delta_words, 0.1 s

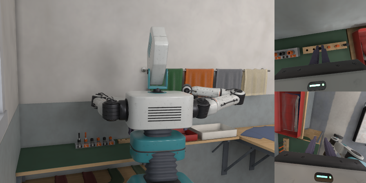R 314 438 1632, -1 99 14, 42 13 -90, 34. L -35 538 1821, -13 93 35, 94 0 35, 10. Base. Camera 609, 0 13 99, 100 -2 0

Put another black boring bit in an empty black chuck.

R right 0 L up 15 close 10 B500500500
